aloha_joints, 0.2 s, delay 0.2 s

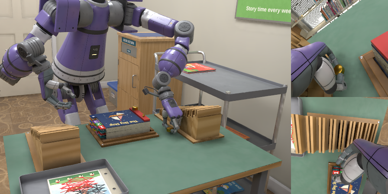R joints 5 36 32 130 67 -99 145, 365 -309 181, 64 65 -42, -30 -30 -91, 28, tips 15 26 125, 21 68 126, 4 69 125, -12 69 121. L joints 102 28 -126 96 -157 48 -78, 510 77 9, 0 0 -100, -99 16 0, 11, tips 18 -28 107, 18 -64 108, 6 -44 64, -10 -42 56. Torso joints 457. Base. Camera 1293 -787 538, -70 64 -31, 66 75 4
[1.776, 0.481, -2.197, 1.673, -2.738, 0.837, -1.369, 0.11, 0.018, -0.028, 0.107, 0.018, -0.064, 0.108, 0.006, -0.044, 0.064, -0.010, -0.042, 0.056, 0.085, 0.625, 0.555, 2.277, 1.167, -1.732, 2.531, 0.29, 0.015, 0.026, 0.125, 0.021, 0.068, 0.126, 0.004, 0.069, 0.125, -0.012, 0.069, 0.121, 0.457, 0.000, 0.000, 0.000]

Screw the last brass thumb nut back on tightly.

[1.799, 0.427, -2.094, 1.737, -2.555, 1.217, -1.127, 0.00, 0.018, -0.035, 0.104, 0.019, -0.055, 0.105, 0.006, -0.044, 0.064, -0.010, -0.042, 0.056, 0.086, 0.626, 0.556, 2.277, 1.168, -1.732, 2.531, 0.29, 0.015, 0.026, 0.125, 0.021, 0.069, 0.126, 0.004, 0.068, 0.125, -0.012, 0.068, 0.121, 0.457, 0.000, 0.000, 0.000]
